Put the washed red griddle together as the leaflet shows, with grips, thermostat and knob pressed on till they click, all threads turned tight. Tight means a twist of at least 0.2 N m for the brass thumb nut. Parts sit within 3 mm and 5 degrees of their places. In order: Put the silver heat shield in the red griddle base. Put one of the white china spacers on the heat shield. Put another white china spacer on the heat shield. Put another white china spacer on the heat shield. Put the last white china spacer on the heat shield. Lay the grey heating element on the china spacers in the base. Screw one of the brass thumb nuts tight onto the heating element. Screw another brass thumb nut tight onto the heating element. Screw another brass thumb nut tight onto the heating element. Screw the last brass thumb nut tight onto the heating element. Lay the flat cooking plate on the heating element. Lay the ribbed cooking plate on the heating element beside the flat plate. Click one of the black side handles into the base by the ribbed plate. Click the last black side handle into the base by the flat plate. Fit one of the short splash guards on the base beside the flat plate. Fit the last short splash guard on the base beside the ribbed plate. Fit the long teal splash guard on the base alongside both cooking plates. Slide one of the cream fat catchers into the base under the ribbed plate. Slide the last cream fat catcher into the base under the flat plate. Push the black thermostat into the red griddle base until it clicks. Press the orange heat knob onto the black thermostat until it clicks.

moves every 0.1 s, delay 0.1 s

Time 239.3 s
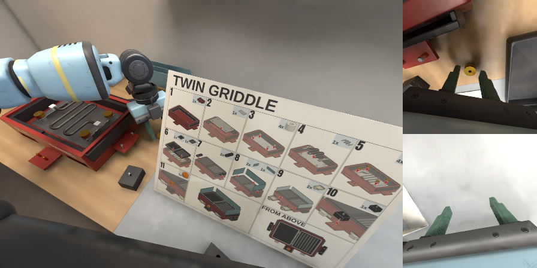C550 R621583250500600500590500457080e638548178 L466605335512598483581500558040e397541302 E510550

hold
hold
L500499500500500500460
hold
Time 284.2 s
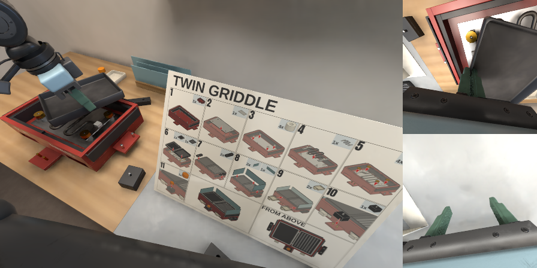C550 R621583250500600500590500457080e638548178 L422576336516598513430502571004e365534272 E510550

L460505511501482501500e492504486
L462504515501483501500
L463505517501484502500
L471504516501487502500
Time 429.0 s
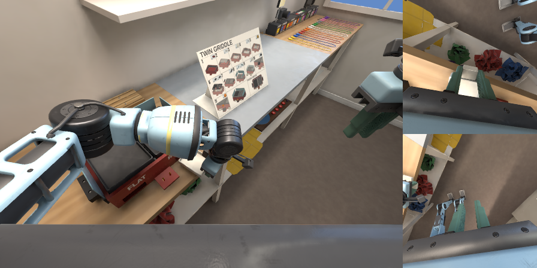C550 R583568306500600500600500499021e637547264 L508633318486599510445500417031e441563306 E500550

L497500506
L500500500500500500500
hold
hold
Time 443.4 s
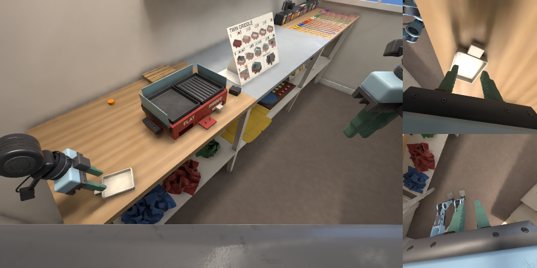C550 R583568306500600500600500499021e637547264 L419625304529594515450502586048e356548240 E500550

L490501496502508500500
L494500498501504500500
L497500499500502500500
hold
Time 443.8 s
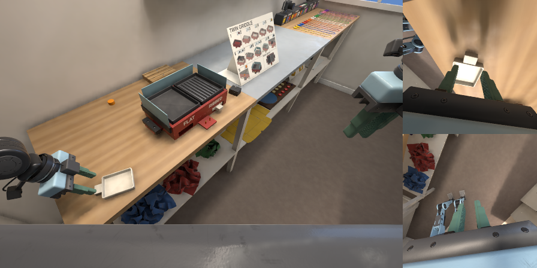C550 R583568306500600500600500499021e637547264 L414625302531594514461500592048e355548236 E500550

hold
L501510499
L501519498
L500520499500500499500
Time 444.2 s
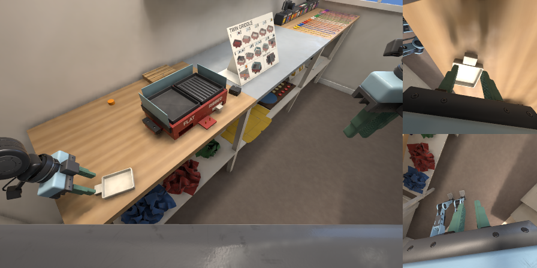C550 R583568306500600500600500499021e637547264 L414627302531594513462500592048e355548236 E500550

L500517500
L500515499
L500513499
L500508500
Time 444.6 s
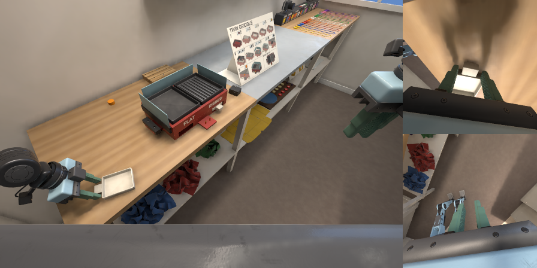C550 R583568306500600500600500499021e637547264 L414635301532594513462500592048e355550238 E500550

hold
hold
L500499500500500500460
L500499500500500500460
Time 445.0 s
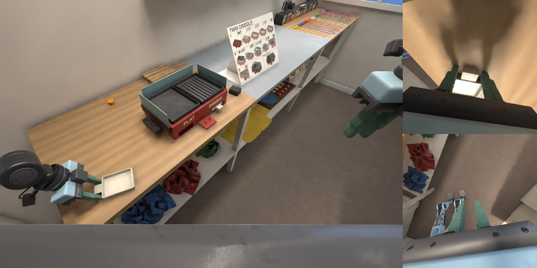C550 R583568306500600500600500499021e637547264 L414637301532594513462500592048e355550239 E500550

L500500500500500500460
L500500500500500500468
hold
hold
L505489502500498500500
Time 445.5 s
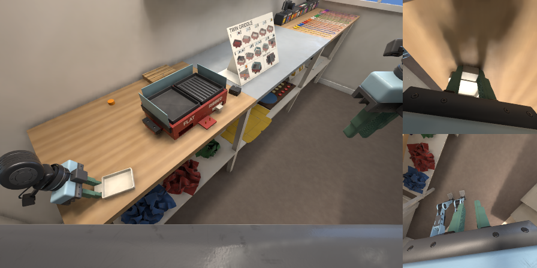C550 R583568306500600500600500499021e637547264 L414636301532594513462500592031e355550239 E500550

L512480504500496500500
L527481508500491501500e503496517
L543486513500485500500
L550490516500483500500
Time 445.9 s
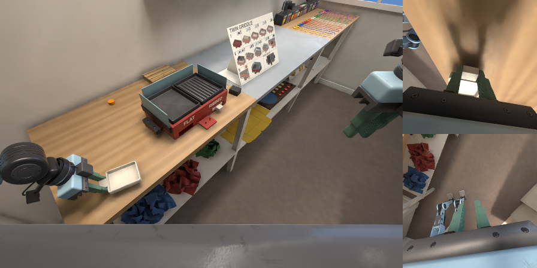C550 R583568306500600500600500499021e637547264 L423630304530594517452500588031e356549242 E500550

L551493514500482499500
L551493514500481499500
L550494513500480500500e529507553
L549496513500480500500e535508552
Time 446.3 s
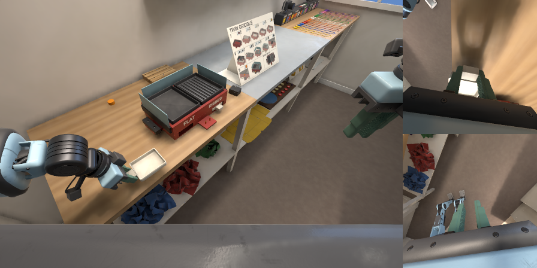C550 R583568306500600500600500499021e637547264 L445626310525594524430500571031e364552263 E500550

L546498513500481499500e538510546
L543499512500481499500e540511541
L542500512500480500500e543512538
L540500513501481500500e545512533
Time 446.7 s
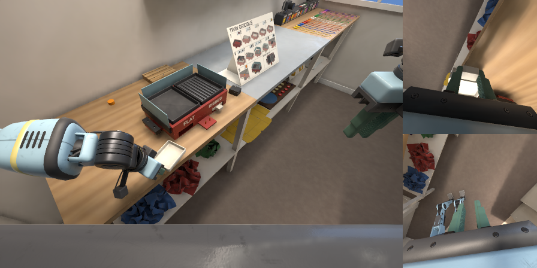C550 R583568306500600500600500499021e637547264 L465626316516594530412500548031e380556284 E500550

L537501514500481499500e544511528
L534502514500481499500e542510523
L531502514500481500500
L529501514501481500500
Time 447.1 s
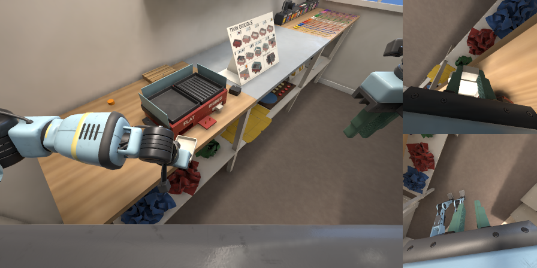C550 R583568306500600500600500499021e637547264 L481626322507594533402500520031e400561297 E500550

L526504513500481500500
L524503514500482499500
L521503515501482499500
L519504514501481500500e532504506
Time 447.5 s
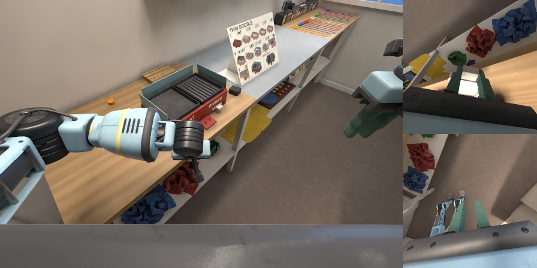C550 R583568306500600500600500499021e637547264 L493628329498594534400501492031e417565303 E500550

L518504514500481500500
L516504514500481500500
L514504513500481500500
L512504512500482500500
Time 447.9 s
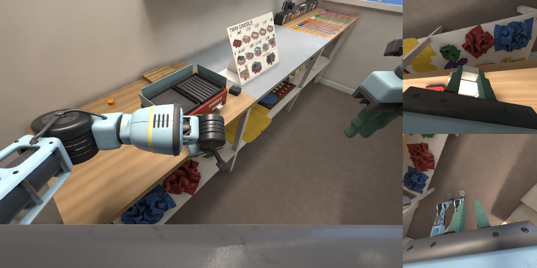C550 R583568306500600500600500499021e637547264 L500630335487594531407500463031e431567304 E500550

L511504511501483500500
L509504509501487500500
L506502506500491500500
L502501503500495500500
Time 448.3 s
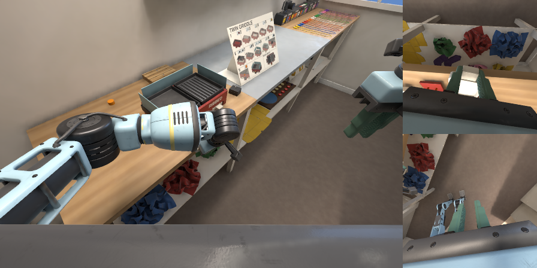C550 R583568306500600500600500499021e637547264 L504631339481594528417500444031e441570304 E500550

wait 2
L500500500
hold
L499501502
L497503503
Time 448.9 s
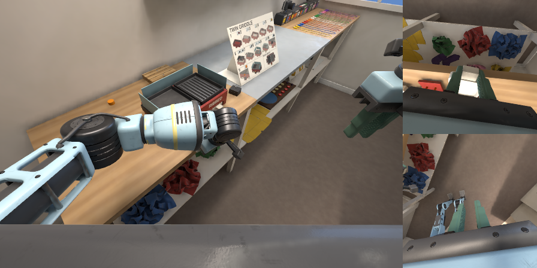C550 R583568306500600500600500499021e637547264 L505632340480594527420500440031e443570304 E500550

L496503503
L496503503
L496503503501500501500
L496502503
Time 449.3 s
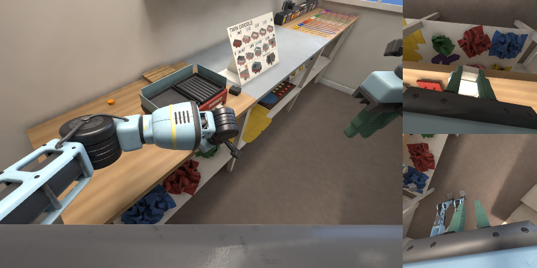C550 R583568306500600500600500499021e637547264 L503633341480594527420500440031e442571303 E500550

L496500504
L496500505
L496500504
L495500503
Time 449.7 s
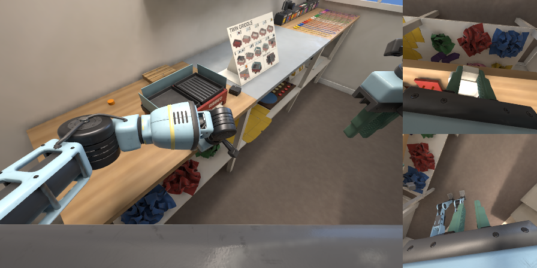C550 R583568306500600500600500499021e637547264 L502633343479594528420500440031e441571304 E500550

L495499502e495496501
L495499502e496496501
L497500503500499500500e498498500
L498501504500498500500
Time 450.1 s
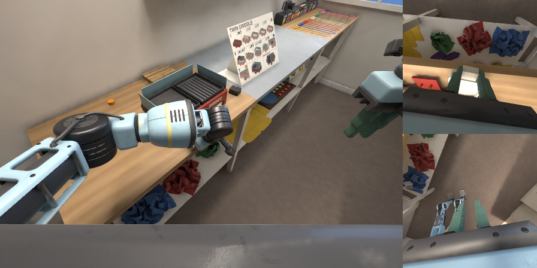C550 R583568306500600500600500499021e637547264 L499633344479594528420500440031e439570304 E500550

L499500505500497500500
L499499505
L499500503500499500500
L499500501500499500500
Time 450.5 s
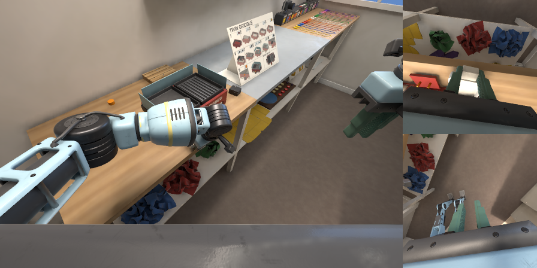C550 R583568306500600500600500499021e637547264 L499633346478594527422500438031e440570304 E500550

hold
hold
L499500508500494501500
L498500516500490501500
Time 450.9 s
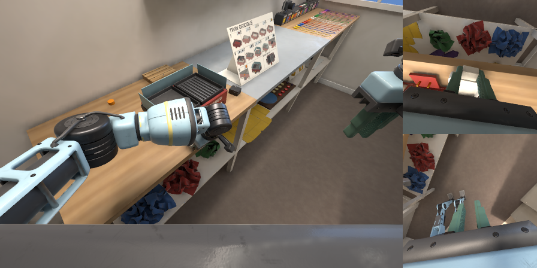C550 R583568306500600500600500499021e637547264 L498634347478594527423500436031e440570304 E500550

L493500519500491500500
L488500520500494500500
L483500520500497500500
L482500519
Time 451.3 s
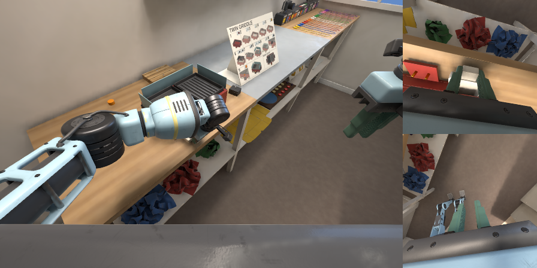C550 R583568306500600500600500499021e637547264 L494634355474594523431499427031e444569304 E500550

L484500516
L488500512
L489500511
L490500510
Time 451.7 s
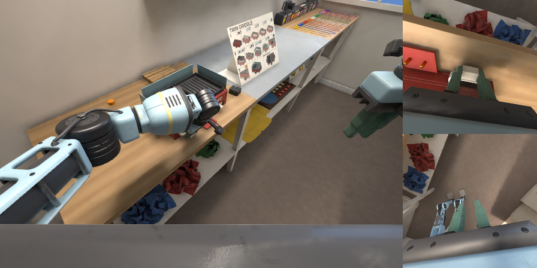C550 R583568306500600500600500499021e637547264 L488634362474594523431499427031e441569304 E500550

L494500506
L498500502
hold
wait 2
L498500502
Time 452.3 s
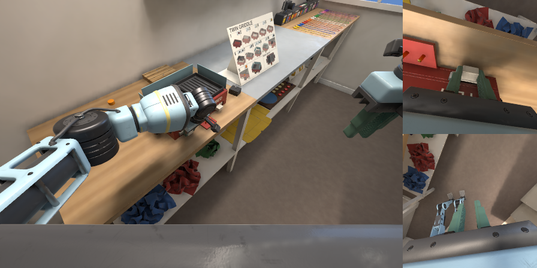C550 R583568306500600500600500499021e637547264 L486634364474594523431499427031e441569304 E500550

L497500503
L496500504
L496500505
L495500505
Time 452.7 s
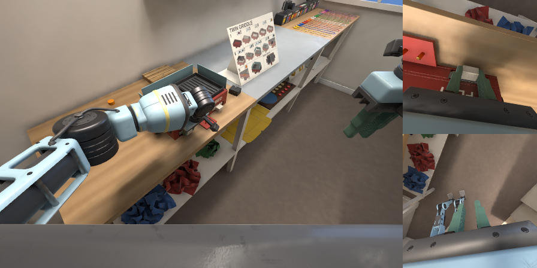C550 R583568306500600500600500499021e637547264 L485634365474594523431499428031e440568304 E500550

L500500500
hold
hold
hold
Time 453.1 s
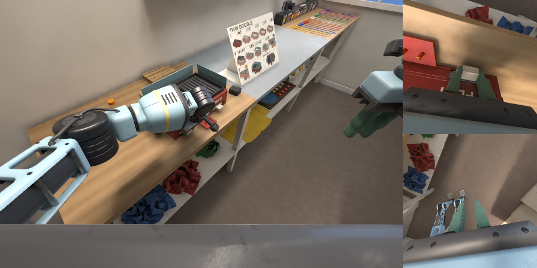C550 R583568306500600500600500499021e637547264 L485634365474594523431499427031e440569304 E500550

hold
hold
L500500501500500500513
hold
hold
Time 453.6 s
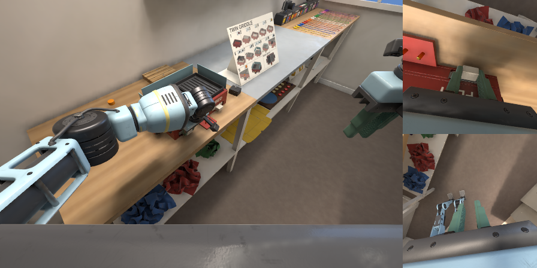C550 R583568306500600500600500499021e637547264 L485634365474594523431499427032e440569304 E500550

hold
L502497498
L507487493
L511476488
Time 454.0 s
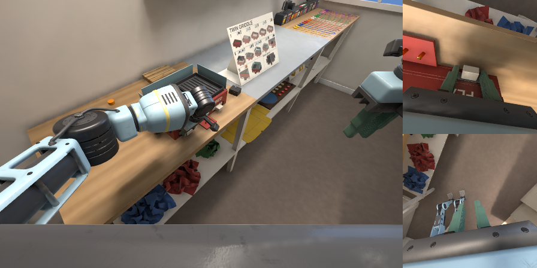C550 R583568306500600500600500499021e637547264 L485633365474594523431499427044e440568304 E500550

L510469486499500499500
L505464486497500497500
L496458489496500496500e482481504
L488456492495500495500e477479504
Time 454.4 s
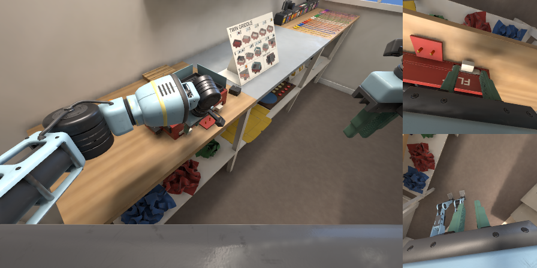C550 R583568306500600500600500499021e637547264 L489620359476595522431499428044e437564306 E500550

L484456494494500494500e476480502
L482456495493500493500e477482500
L481456496493500493500e478482499
L480460496493500493500e478476499
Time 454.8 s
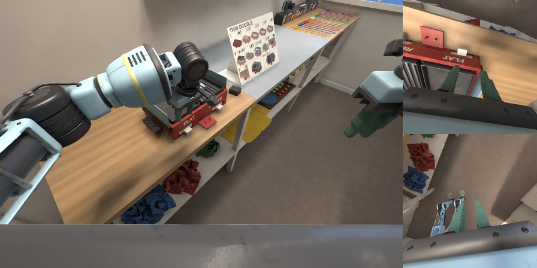C550 R583568306500600500600500499021e637547264 L484603356484597515431500428044e427555306 E500550

L479461496493499493500e477471498
L481462495493500493500e479470496
L486472493494500494500e484479496
L491481494496500496500e489485496
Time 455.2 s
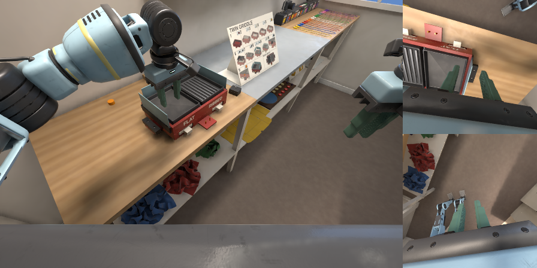C550 R583568306500600500600500499021e637547264 L474583354496600504431500428044e417543305 E500550

L496492497
hold
hold
hold
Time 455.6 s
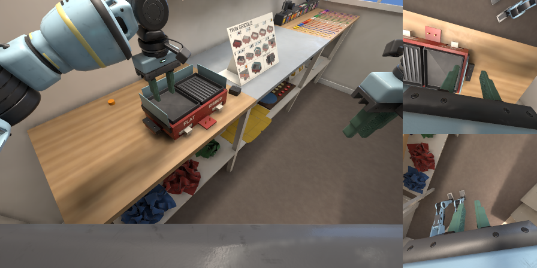C550 R583569306500600500600500499021e637547264 L472578353500600500431500428044e414540305 E500550

B501500500
B508500500
B520501500
B533502501
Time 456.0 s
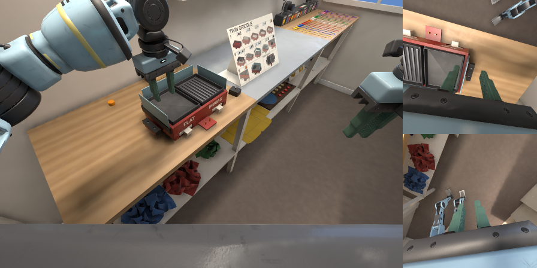C550 R583568307500600500600500499021e637547265 L472578353500600501431500428044e414540305 E500550

L499503505 B544502501
B553502501
B559503501
B562503501
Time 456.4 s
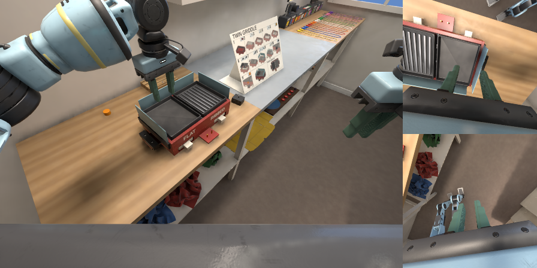C550 R583569306500600500600500499021e637547261 L471578353500600500431500427044e414540301 E500550

B562503501
B560503501
B557503501
B550502501
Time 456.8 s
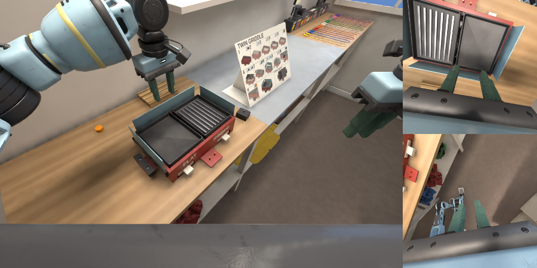C550 R583569306500600500600500499021e637547261 L471578353500600500431500428044e414540301 E500550

B540502501
B529501501
B517501501
hold
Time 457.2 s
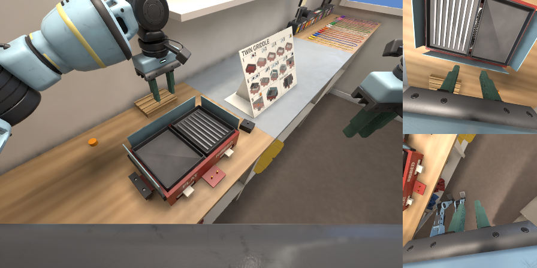C550 R583569306500600500600500499021e637547263 L471578352500600500431500428044e414540303 E500550

hold
hold
hold
hold
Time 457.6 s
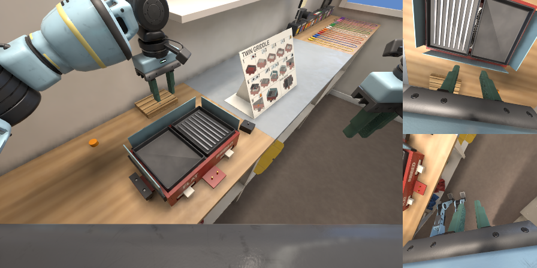C550 R583568306500600500600500499021e637547265 L471578353500600501431500428044e414540305 E500550

hold
hold
hold
R495508510500503500540e497499506
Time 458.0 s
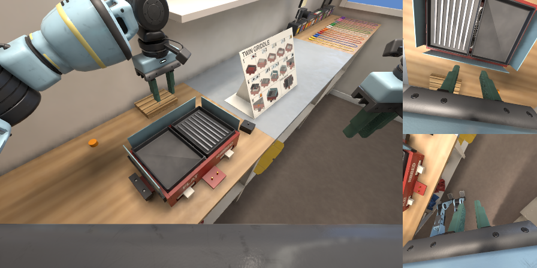C550 R583569306500600500600500499021e637547264 L471578353500600500431500428044e414540305 E500550

R490517522500506500540e494495511
R485525531500508500540e491494516
R482528536500509500530e486497522
R481531539500510500500e482505526
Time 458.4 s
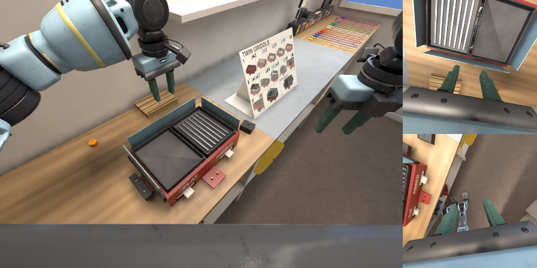C550 R579575314500600500600500491054e635545269 L471578353500600500431500428044e414540304 E500550

R481532540501510500500e479510528
R481533540501510500500
R481532540501510500500
R480531540501511500500
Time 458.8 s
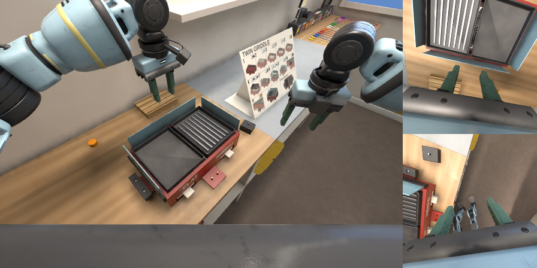C550 R569591333500600499597500474070e625549280 L471578352500600500431500427044e414540304 E500550

R480532540500511500500
R480532540500510500500
R480533540501510500500
R480532540501510501500
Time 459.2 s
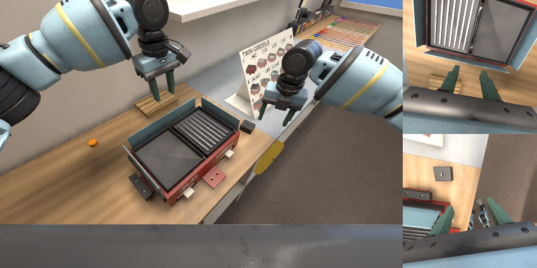C550 R562603349501600499592499461070e612555292 L471578352500600500431500428044e414540304 E500550

R481531539501510501500
R482529537501510500500
R483527533501509500500
R488520523501506500500
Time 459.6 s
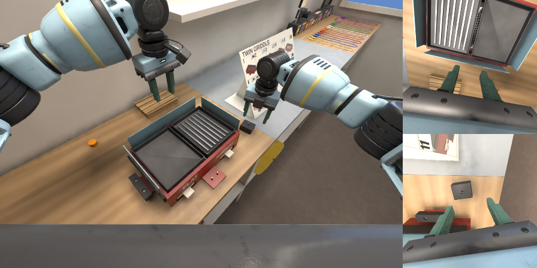C550 R553619367500600499584499446070e594560301 L471578352500600500431500428044e414540304 E500550

R493513515501504500500
R496506507
hold
hold
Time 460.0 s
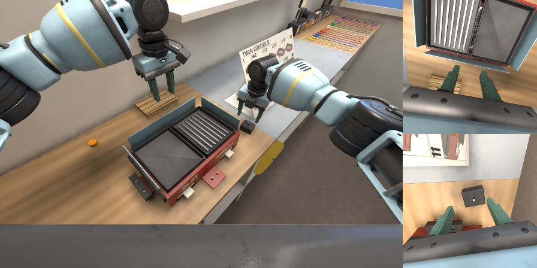C550 R550623373500600500582500442070e583562304 L471578353500600500431500428044e414540304 E500550

R501500500
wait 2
R502511498499501500500
R505522496499502500500
R505524496500502501500
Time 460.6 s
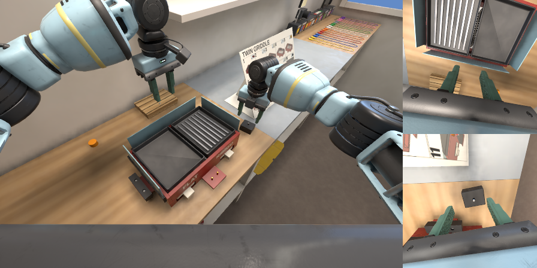C550 R551624373500600500581500442070e583563304 L471578353500600500431500428044e414540304 E500550

R504519498
R501518499
R499516500
R499509500
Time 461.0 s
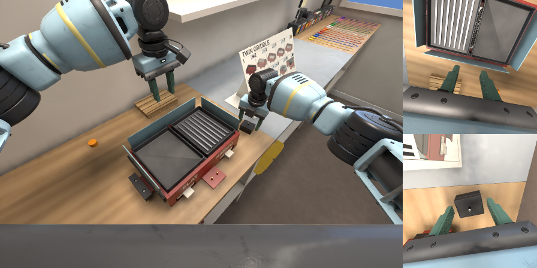C550 R552634371499600500580500440070e584567302 L471578353500600500431500428044e414540304 E500550

hold
hold
R501500500500500500460
R500500500500500500460
